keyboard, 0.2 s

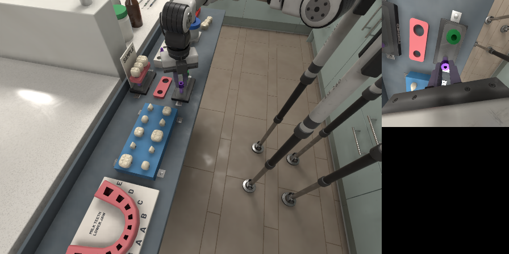R -39 473 492, 0 100 0, 97 0 23, 18. Base. Camera 1403, -1 84 54, 100 1 0

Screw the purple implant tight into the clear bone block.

> e23 x9
